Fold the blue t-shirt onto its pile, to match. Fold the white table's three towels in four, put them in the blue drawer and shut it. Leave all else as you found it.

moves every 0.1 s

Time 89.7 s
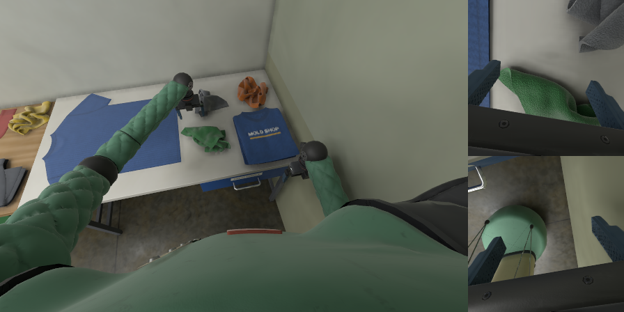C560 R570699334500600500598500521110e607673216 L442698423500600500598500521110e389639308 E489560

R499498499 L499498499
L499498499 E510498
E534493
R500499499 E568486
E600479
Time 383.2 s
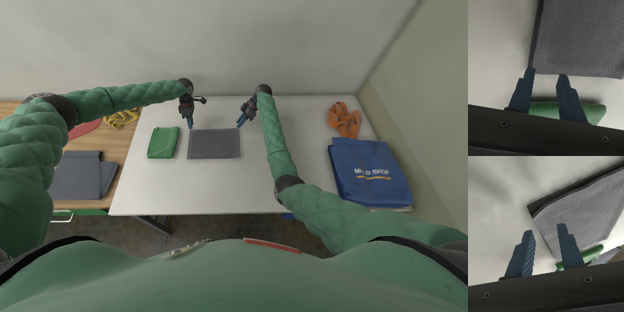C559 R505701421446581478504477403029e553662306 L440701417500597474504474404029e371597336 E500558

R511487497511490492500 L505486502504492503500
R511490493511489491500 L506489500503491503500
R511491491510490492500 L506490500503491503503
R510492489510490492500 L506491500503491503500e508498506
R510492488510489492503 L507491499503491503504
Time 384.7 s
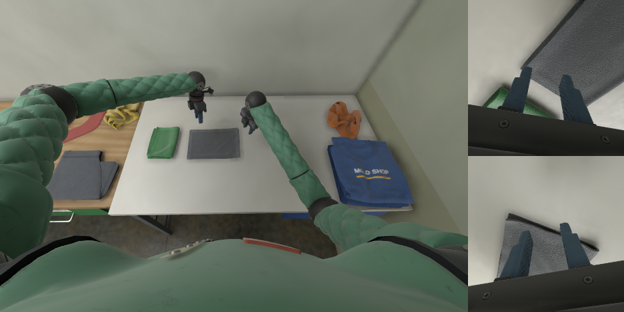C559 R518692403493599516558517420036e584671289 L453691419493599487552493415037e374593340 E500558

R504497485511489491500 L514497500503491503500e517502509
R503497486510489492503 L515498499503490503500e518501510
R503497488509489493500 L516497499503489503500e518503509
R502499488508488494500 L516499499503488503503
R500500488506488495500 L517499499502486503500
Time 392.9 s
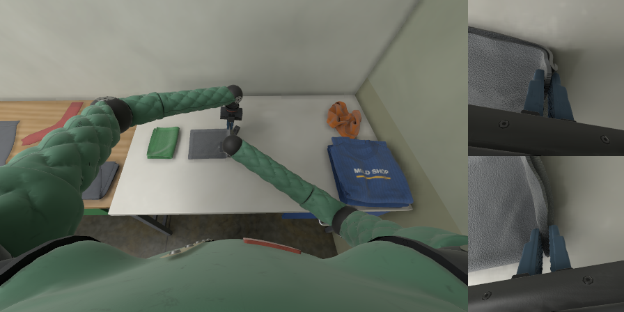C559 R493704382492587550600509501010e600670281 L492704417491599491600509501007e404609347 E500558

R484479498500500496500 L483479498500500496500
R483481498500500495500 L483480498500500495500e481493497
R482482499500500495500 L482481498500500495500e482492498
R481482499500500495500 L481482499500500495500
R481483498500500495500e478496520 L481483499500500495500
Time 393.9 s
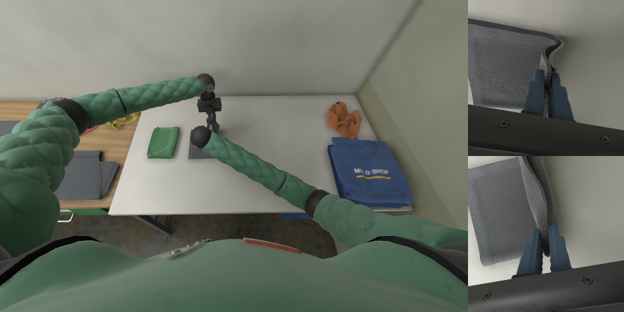C559 R473691381509586549599489501010e579668296 L471690416510599492599490501007e377602338 E500558

R478506498500500491500 L478506498500500491500
R480509498500500491500 L479508498500500491500
R482511498500500492500 L480510498500500491500
R482511498500500492500 L481512498500500491500
R482511498500500492500 L482512498500500491500
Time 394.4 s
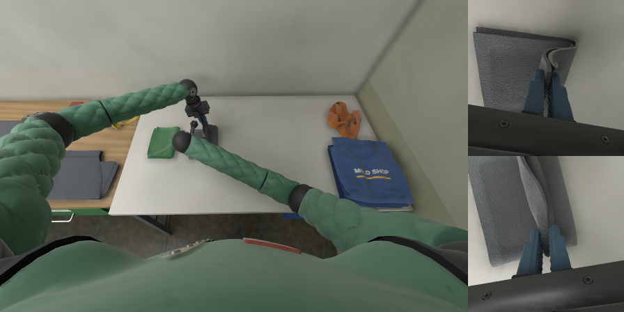C559 R462696381523584549596473501010e565667300 L460696415526596491596474501007e367607329 E500558

R481511498500500491500e470492513 L481512498500500491500
R482512498500500491500 L481513498500499491500
R483513499500500491500 L483514498500500491500e495511488
R482514498500500492500 L483515498500500491500e497512489
R485513498500500492500 L484514499501500491500e499513490
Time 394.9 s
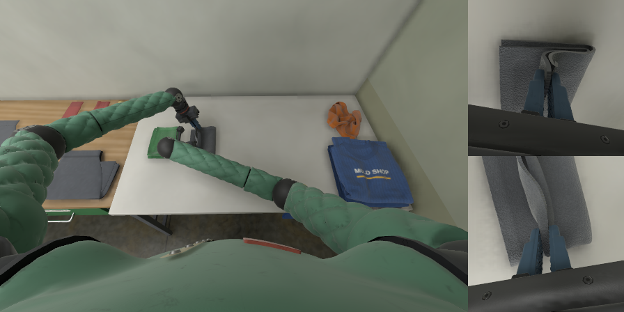C559 R452704380536579550591458500010e551664304 L451704415542591491591458501007e361612320 E500558

R488511498500499493500 L488512498501500493500
R492507499500499495500 L491508498500500495500
R497503499 L497503498
L500500499
hold
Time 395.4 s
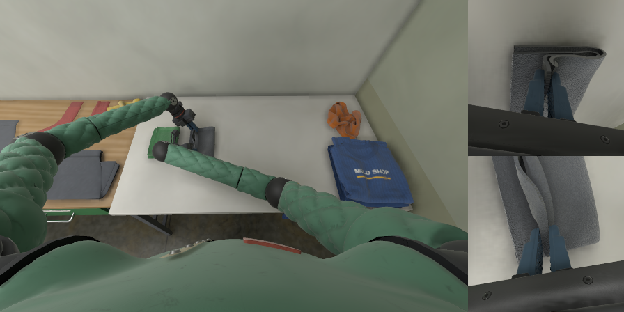C559 R450707380541577550588452501010e545662305 L447708414547588491588453501007e360615317 E500558

hold
hold
hold
L501498499
L502498499
hold
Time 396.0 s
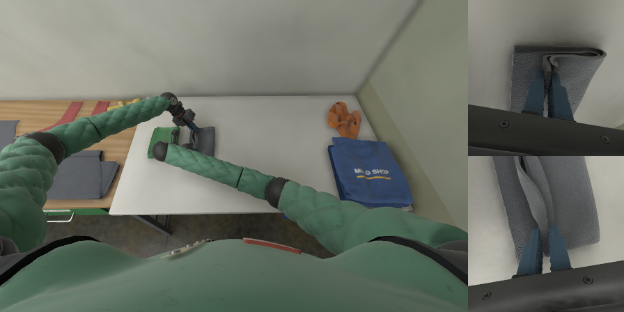C559 R449707380541577550588452501010e545662305 L448708414547588491588453501007e360615317 E500558

hold
hold
R501498499501500500510 L501498499500500500510
R501498499501500500506
R501498499500500500500
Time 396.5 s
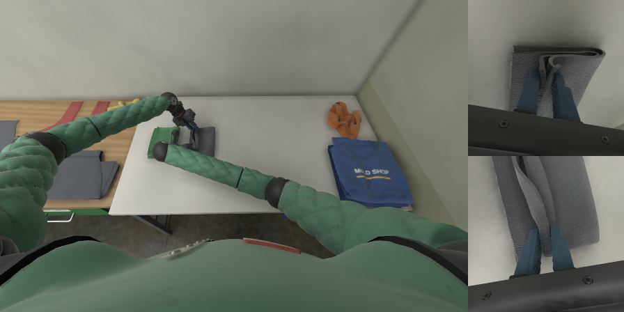C559 R450707380541576550588452501019e545662305 L448708414547588491588453501017e360615317 E500558

hold
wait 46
R501499499500500500514 L501499499500500500513
hold
L501498499
hold
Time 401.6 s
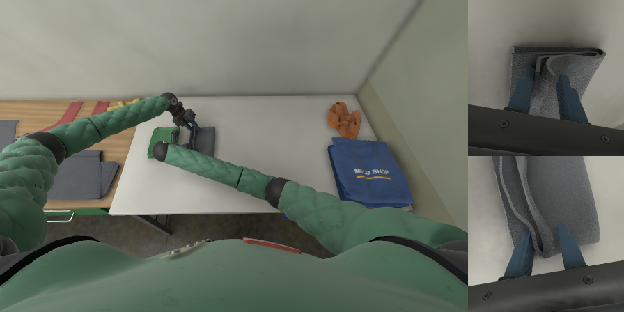C559 R450707380541576550588452501030e545662305 L448708414547588491588453501030e360615317 E500558

hold
hold
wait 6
R498498498500500504500 L497498499501500504500
R494497498500500508500 L494497499501500508500
R490496497501500513500 L490496499500500512500
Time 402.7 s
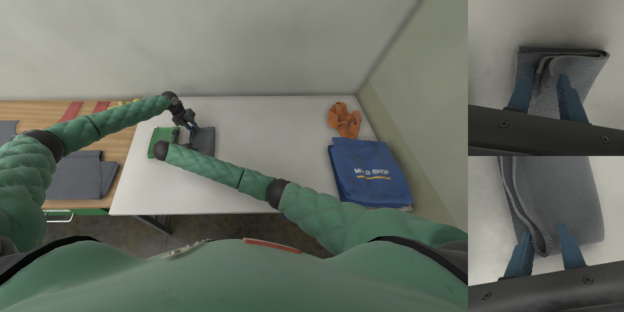C559 R448707380535579550591459501030e546663304 L446707415541591492591459501030e360613318 E500558

R487497497501501516500 L487498498500500516500
R486499497500500517500 L486498500500500517500
R485500498500500518500e503505492 L485500499500500518500
R485502499501500518500 L485501499500500518500
R486500499501500517500 L486501499500500518500e513491516
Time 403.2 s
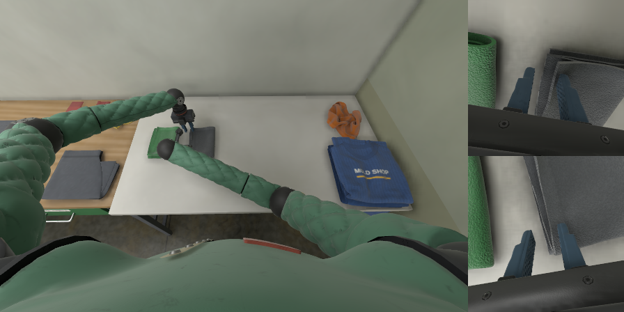C559 R439708379509586550599489500030e548667298 L437708415511599492599489501030e361607323 E500558

R489493499500500513500 L490493499500500513500e510490514
R493484498500500508500 L493484499500500508500
R496476499500500504500 L496476499500500504500
R499472498500500502503 L499472499501501502503
R504471499 L503470499502502500500
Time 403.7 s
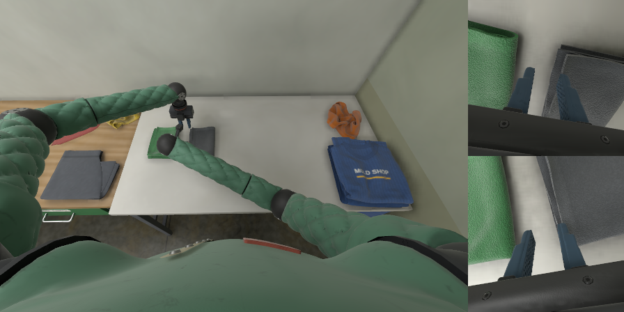C559 R436698379499587550600501500030e549668296 L435699415500600493600500500033e360601326 E500558

R510472498501499500504e504496510 L505471499502502500505
R516475498e510496509 L509474499503503500500
R520478498500500500500e512497507 L512476500503503500500
R524481497 L514480499502503500500
R525483497500500500504 L515483499502502500503
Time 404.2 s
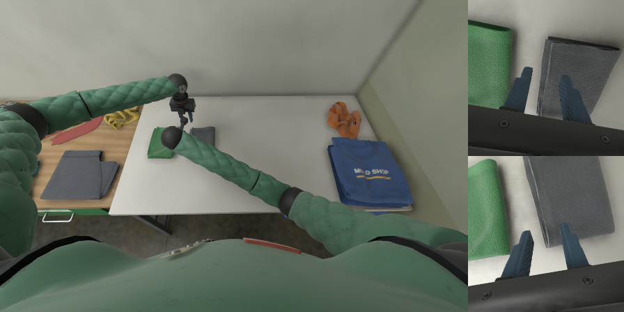C559 R445687378499587550600501501038e556668298 L439687415500600497600500495038e357596326 E500558

R526486497 L515485499502502500500
R525488497 L515486499502502500500
R522491497 L513490499502502500500
R516494498 L510493499
R509496498 L506496498e506498506
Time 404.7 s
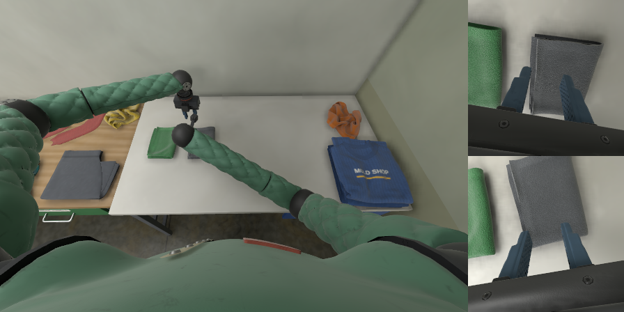C559 R456682377499587550600501501038e565669296 L445682415500600500600500493038e358595328 E500558

Le505499505
L501498499
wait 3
R501499499
hold
hold
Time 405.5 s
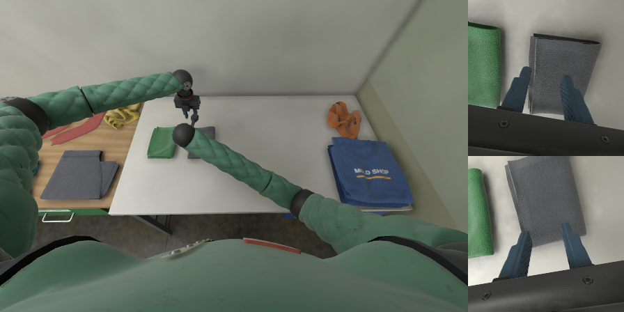C559 R456682377499587550600500501038e566669296 L445682415500600500600500493038e358594329 E500558

hold
R511498500500501500500e506497504 L506498497501501500500
R522497502 L511497496502502499500
R536497504500501500500 L518497496503503499500
R545498505500502500500 L521496495504504499500
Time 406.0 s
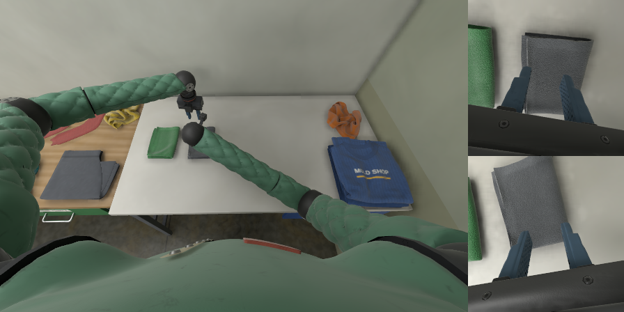C559 R467682379500587550600500499038e573669296 L451682414501600503599499489038e360595329 E500558

R549497505500502500500e534497497 L524496495504504499500
R549497505500502500500e536496497 L524496494504504499503
R548497506500502500500e535495496 L523496495504504499500
R548498505500502500500e534495494 L523496494504504499500
R548497505500502500500e533494494 L522496495504504499500
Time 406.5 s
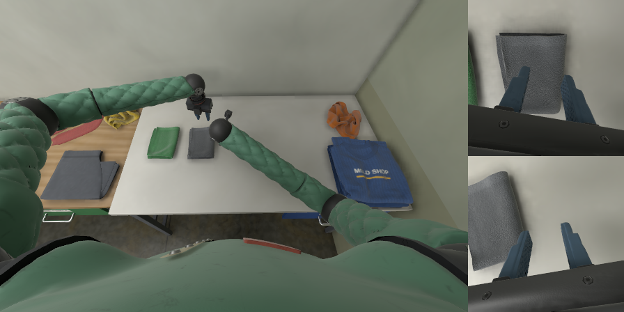C559 R491681382502587550600501496038e592667292 L462680411503599510598499482041e362596331 E500558

R548497505500502499500e533493494 L522497494504504499500
R550497506500503499500e534492493 L523496494504504499500
R549498505e534491492 L524496494504504499500
R549498505500502500500e533491492 L524496495504504499500
R550497505500502500500e533490491 L524496494504504499500
